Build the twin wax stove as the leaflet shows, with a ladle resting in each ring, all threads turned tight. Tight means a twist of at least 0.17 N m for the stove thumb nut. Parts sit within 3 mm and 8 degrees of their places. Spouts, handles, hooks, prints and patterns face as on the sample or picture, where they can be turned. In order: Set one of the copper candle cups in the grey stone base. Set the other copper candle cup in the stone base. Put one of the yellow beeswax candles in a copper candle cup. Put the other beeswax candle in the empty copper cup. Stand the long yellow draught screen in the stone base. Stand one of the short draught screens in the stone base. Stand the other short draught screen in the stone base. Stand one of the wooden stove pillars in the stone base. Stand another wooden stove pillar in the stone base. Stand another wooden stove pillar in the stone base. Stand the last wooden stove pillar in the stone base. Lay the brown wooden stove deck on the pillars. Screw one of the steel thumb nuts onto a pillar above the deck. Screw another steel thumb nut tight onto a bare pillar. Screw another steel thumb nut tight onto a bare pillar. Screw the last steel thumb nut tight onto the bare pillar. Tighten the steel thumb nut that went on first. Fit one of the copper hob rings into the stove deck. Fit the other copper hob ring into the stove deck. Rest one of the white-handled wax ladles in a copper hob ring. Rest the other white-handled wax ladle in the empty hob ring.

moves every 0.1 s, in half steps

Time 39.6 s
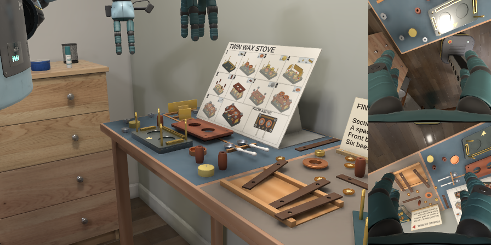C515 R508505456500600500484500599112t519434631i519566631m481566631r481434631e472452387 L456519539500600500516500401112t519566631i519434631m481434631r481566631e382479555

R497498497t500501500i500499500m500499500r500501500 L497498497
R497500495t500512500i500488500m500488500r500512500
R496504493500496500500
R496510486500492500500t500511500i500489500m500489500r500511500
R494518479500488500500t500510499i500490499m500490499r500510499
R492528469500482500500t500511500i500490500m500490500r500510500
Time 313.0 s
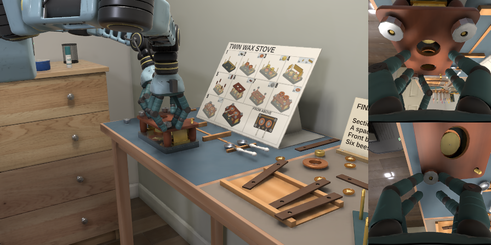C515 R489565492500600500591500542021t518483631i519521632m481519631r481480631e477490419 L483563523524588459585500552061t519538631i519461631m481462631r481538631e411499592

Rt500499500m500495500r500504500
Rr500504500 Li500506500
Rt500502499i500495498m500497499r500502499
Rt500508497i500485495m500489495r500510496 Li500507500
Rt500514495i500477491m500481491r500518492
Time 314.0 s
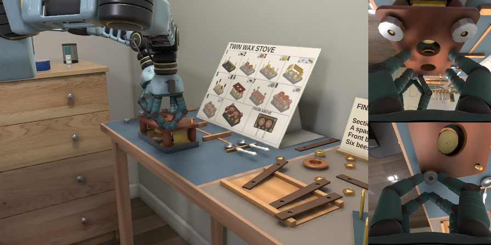C515 R488565492500600500596500528018t518485630i519519631m481504627r481493627e477490419 L483563523525588459585500552061t519538631i519461631m481462631r481538631e411498592

R480500501498628501500 Li500508501
R479500506498644501500e502500499
R478500510500650500500e502498508
R481500513500652500500
R484500517500652500500
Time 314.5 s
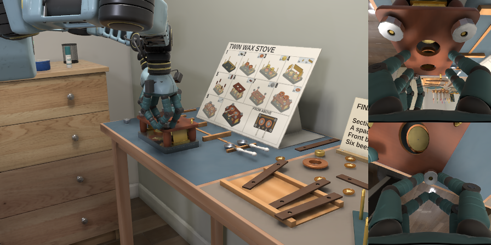C515 R484565493500600500576500435018t518485630i519519631m481504627r481493627e478490420 L483563523525588459586500552061t518538631i519461631m481462631r481538631e411499592

R487500520500652500500
R492500523500652500500
R496500524500652500500e510500524 Li500509501
R502500524500652500500e512498522
R506500523500652500500e509500520
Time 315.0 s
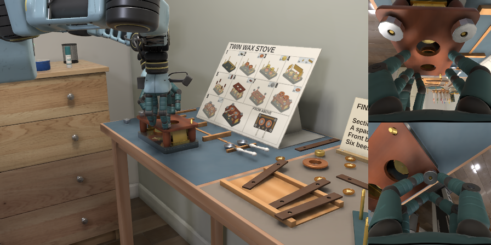C515 R482565498500600500478500402018t518484630i519519631m481504627r481493627e480490424 L483563523524588459586500552061t518538631i519461631m481462631r481538631e411499592

R512500522500652500500e509502518
R515502519500652500500e507504519
R516500514500640500500e505500511 Li500510501
R515500511500616500500e504502507 Lt502498501
R512500507500584500500e502502508
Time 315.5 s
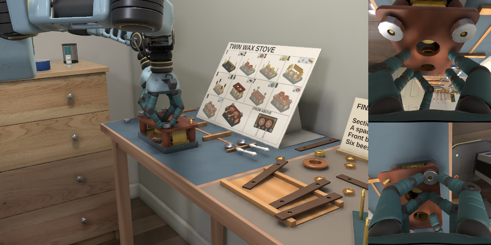C515 R485565501500600500405500468018t518484630i519519631m481504627r481493627e481491427 L483563523524588459586500551061t518538631i519461631m481462631r481538631e411498592

Re502500506
R503500503500520500500 Li500511500
hold
R499500504
hold
hold
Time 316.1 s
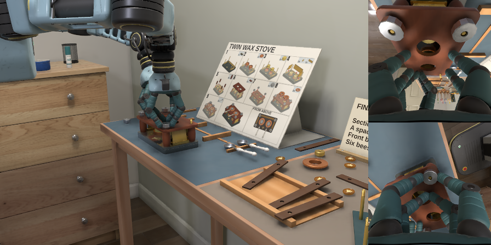C515 R486565501500600500401500489018t518484630i519518631m481504627r481493627e481491428 L483563523524588459586500551060t519538631i519462631m481462631r481538631e411498592

hold
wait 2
R501500504500510500500 Lt502497500
R503500503500520500500t500523489i500465480m500478486r500523486
R505500503500532500500t500529483i500457470m500471477r500530477
R507500502500540500500t500530483i500456470m500470476r500531477
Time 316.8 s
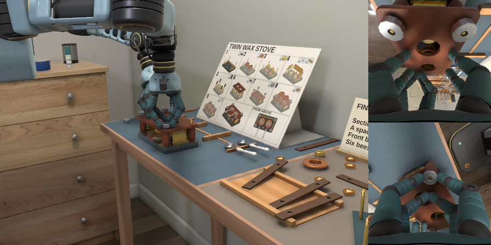C515 R487565501500600500400500501017t518485630i519518631m481504627r481494627e481491428 L483563523524588459586500551060t519538631i519462631m481462631r481538631e411498592

R507500502500544500500 Li500511500
R507500502500546500500i500456469r500531476
R507500502500546500500t501530483
R507500502500548500500
R508500500500548500500 Lt501497500
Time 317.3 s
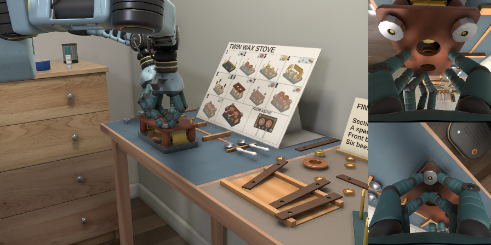C515 R488565501500600500406500533017t518485630i519518631m481504627r481494627e481491428 L483563523524588459586500551060t519538631i519462631m481462631r481538631e411498592

R508500500500548500500
R506500500500542500500
R504500501500534500500
R502500501500522500500
hold
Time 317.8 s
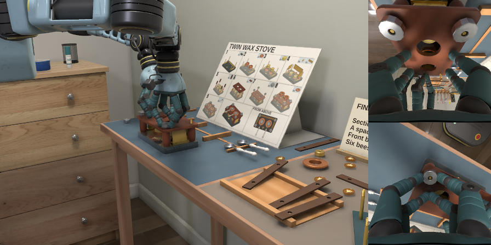C515 R489565500500600500417500555017t518485630i519518631m481504627r481494627e481492427 L483563523524588459586500551060t519538631i519462631m481462631r481538631e411499592

hold
Li500510501
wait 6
R501500502
Li500509501
Lt501496501
R501500502500506500500
R502500501500512500500
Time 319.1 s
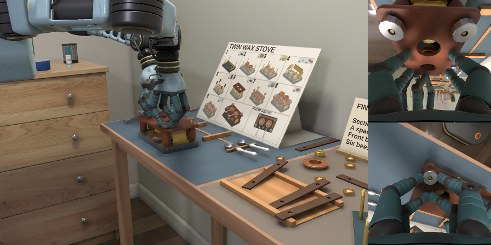C515 R489565500500600500417500556017t518485630i519518631m481504627r481494627e481492427 L483563524524588459586500551060t519538631i519462631m481462631r481538631e411499592

R504500499500520500500e498494499 Li500509500
R504500499500528500500
R506500498500530500500
R504500499500528500500
R504500499500520500500 Lt501496500
